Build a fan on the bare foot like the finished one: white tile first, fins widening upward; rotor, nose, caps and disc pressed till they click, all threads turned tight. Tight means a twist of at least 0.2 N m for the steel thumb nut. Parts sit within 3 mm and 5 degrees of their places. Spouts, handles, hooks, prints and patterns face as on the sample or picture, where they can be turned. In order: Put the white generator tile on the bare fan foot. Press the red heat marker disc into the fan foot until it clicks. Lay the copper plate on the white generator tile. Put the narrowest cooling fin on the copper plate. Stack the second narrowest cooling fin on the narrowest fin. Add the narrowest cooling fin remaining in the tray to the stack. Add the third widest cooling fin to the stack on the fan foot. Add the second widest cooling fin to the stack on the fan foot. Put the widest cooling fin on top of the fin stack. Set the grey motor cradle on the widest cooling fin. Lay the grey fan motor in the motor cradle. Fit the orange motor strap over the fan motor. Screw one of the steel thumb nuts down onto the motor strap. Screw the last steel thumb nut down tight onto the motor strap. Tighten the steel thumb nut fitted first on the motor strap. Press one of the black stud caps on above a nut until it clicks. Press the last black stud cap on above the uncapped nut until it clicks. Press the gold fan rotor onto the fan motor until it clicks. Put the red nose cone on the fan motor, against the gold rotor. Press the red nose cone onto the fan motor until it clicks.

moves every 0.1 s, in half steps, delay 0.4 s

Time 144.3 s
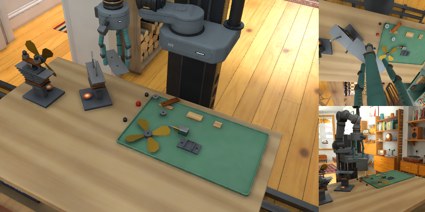C542 R462663499500600499591500542073e485575551

R468510521
R484510512
R493506505
hold
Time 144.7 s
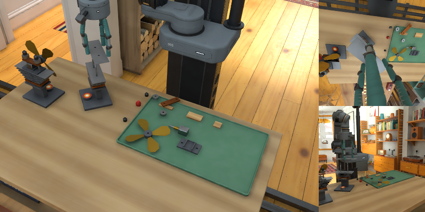C542 R447663510500600499593500536073e480576557

hold
hold
hold
hold
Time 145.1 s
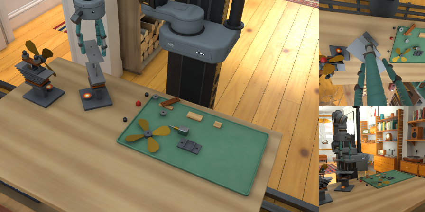C542 R445665512500600500593500536073e479577557

hold
R500502500
R500506500
R500510500
R500512500
R502512500
R500510500500502500500
R500510500
